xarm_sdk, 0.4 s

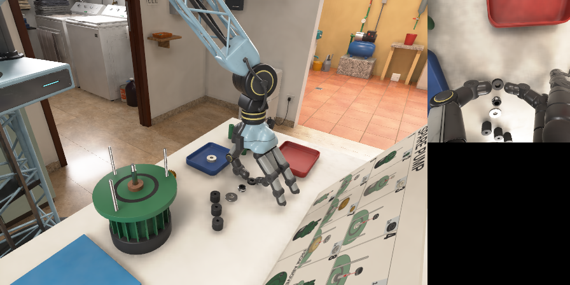R 808 174 9, 11 -5 -99, 92 -37 12, 22, tips 0 -25 158, 30 110 169, 0 20 161, -30 106 170. Base. Camera 896 -412 467, -29 81 -51, 94 35 3
arm.set_servo_cartesian([808.0, 173.7, 9.2, 173.1, 0.6, 68.2])
arm.set_gripper_position(125)
arm.move_thumb(0.0, -25.3, 157.5)
arm.move_index(30.3, 109.7, 169.0)
arm.move_middle(0.0, 20.4, 160.6)
arm.move_ring(-30.3, 105.6, 170.4)
base.move(0.0, 0.0, 0.0)

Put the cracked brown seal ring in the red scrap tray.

arm.set_servo_cartesian([803.5, 167.1, 56.7, 173.3, 0.5, 66.9])
arm.set_gripper_position(187)
arm.move_thumb(0.0, -29.5, 157.5)
arm.move_index(30.3, 123.7, 157.6)
arm.move_middle(0.0, 26.7, 159.6)
arm.move_ring(-30.3, 123.0, 157.8)
